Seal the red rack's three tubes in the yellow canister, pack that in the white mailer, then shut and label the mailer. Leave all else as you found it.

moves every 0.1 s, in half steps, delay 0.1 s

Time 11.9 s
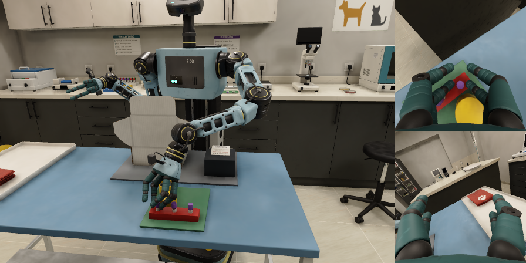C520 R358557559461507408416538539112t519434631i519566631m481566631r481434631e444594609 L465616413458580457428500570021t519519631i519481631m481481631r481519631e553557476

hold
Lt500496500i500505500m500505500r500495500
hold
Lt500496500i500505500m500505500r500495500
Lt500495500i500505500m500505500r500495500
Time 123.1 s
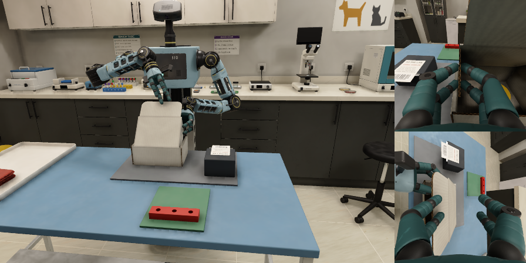C520 R462560526535574443489443419064t518460631i519540631m481540631r481460631e375543582 L482596522488527404401498512001t519508631i519490631m481490632r481508631e549592620

Lt500512499i500487499m500489499r500510500
Lt500509500i500493500m500490499
Rr500498501 Lm500496500
Lt500501500
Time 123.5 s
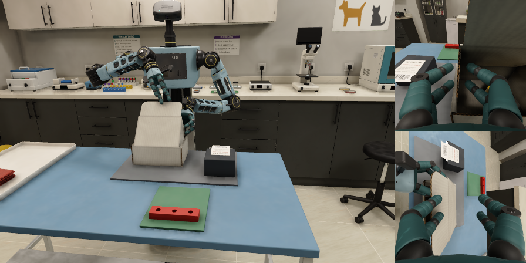C520 R462560526535574443489443419064t518460631i519540631m481540631r481459631e375543582 L482596522488527404401498512023t519519631i519480631m481480631r481517631e549592620

Lm500502500
hold
Rr500499500 Lr500501500
hold
Rr500500499
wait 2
L500496513
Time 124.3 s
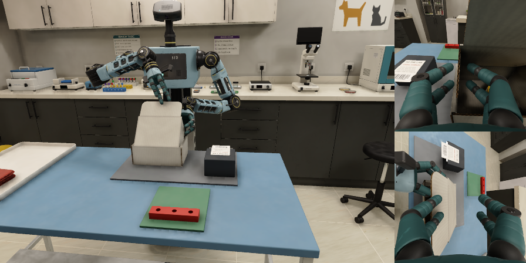C520 R462560526535574443489443419064t518460631i519540631m481540631r481459631e375543582 L482596522488527404401498512023t519519631i519480631m481481631r481519631e549592620

Rr500499500 L504490535
L508486554500504497500
L514486562501512492500
L518490554503520488500
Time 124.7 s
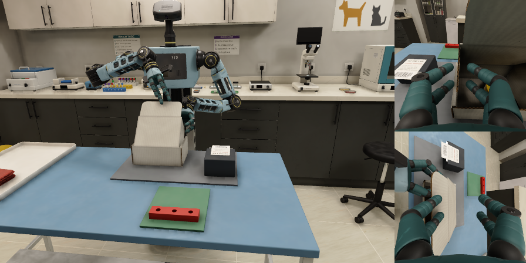C520 R462560526535574443489443419064t518460631i519540631m481540631r481460631e375543582 L482595526488527404401498512023t519519631i519480631m481481631r481519631e551592623

L520498537504530482500e580448497
Rr500499501 L522504519506534478500
L522508509505538476500
L521508504506538478500
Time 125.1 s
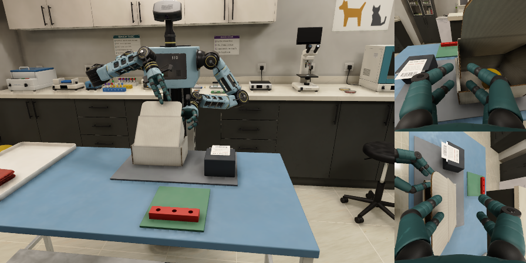C520 R462560526535574443489443419064t518460631i519540631m481540631r481460631e375543582 L485594533477530408404506526023t519519631i519480631m481481631r481519631e562585624

Rr500499500 L521508504508540477500
L521508504508540477500
L522508503506540475500
L522508503506538475500
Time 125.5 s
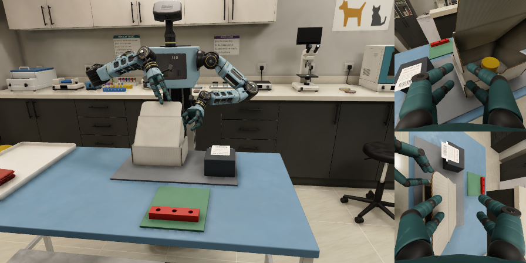C520 R462560526535574443489443419064t518460631i519540631m481540631r481460631e375543582 L488596533461538416414517547023t519519631i519481631m481481631r481519631e575572619

L522508503505538476500
L520508500506538478500
L516512495508538477500
L512514489508538477500
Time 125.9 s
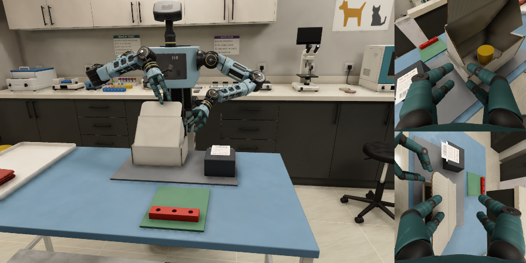C520 R462560526535574443489443419064t518460631i519540631m481540631r481460631e375543582 L491598534450546427429526565023t519519631i519481631m481481631r481519631e582558614

L506516481508538477500
Rr500498499 L500516473506538478500
L494518465505540476500
L488518464506538478500
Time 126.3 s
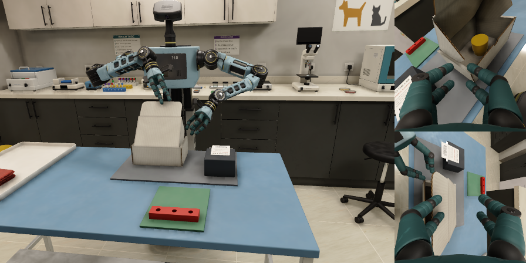C520 R462560526535574443489443419064t518460631i519540631m481540631r481460631e375543582 L493601531442556441449532580023t519519631i519481631m481481631r481519631e583551608

Rr500498500 L488516467506534481500
L488512477504526485500
L492506489503516490500
L495502496
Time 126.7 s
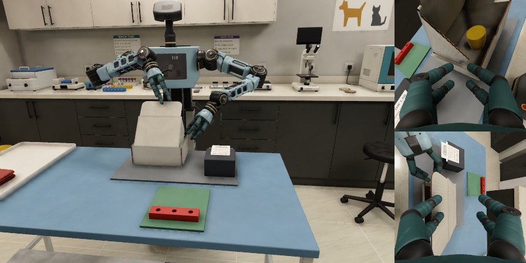C520 R462560526535574443489443419064t518460631i519540631m481540631r481460631e375543582 L491605525439564454469534589023t519519631i519481631m481481631r481519631e580551601

hold
hold
hold
Rr500499501
hold
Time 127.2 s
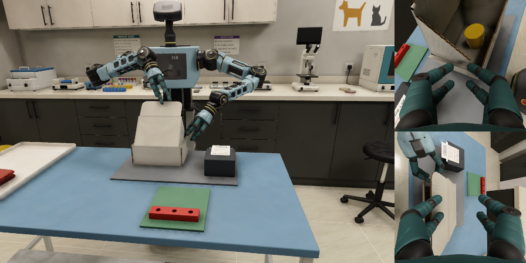C520 R462560526535574443489443419064t518460631i519540631m481540631r481460631e375543582 L491605525439566456472534590023t519519631i519481631m481481631r481519631e579551599

L497498502
Rr500499500
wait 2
Rr500499500 L491504492
L488508484
L488512484
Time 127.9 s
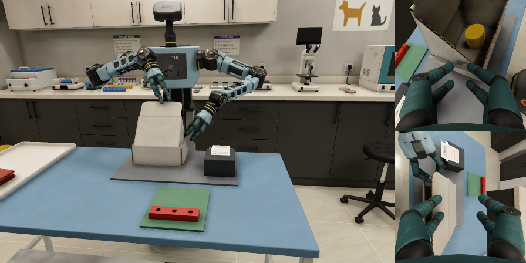C520 R462560526535574443489443419064t518460631i519540631m481540631r481460631e375543582 L490606524439566456472534590023t519519631i519481631m481481631r481519631e579552599

R498502504 L493514488
R499520516504500499500 L496510495
R499540526512500499500
R499562528519500498500r500498499
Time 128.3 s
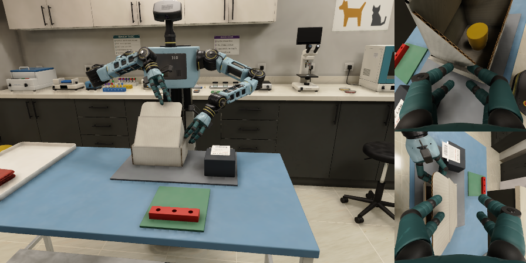C520 R463562527535575444489444418064t518460631i519540631m481540631r481461631e375544582 L489607522439566456472534590023t519519631i519481631m481481631r481519631e577554597

R498574521525500496500
R499584508529500496500r500495500
R496586495534500495500r500492500 Lt499499501
R494582479539500496500r500492500
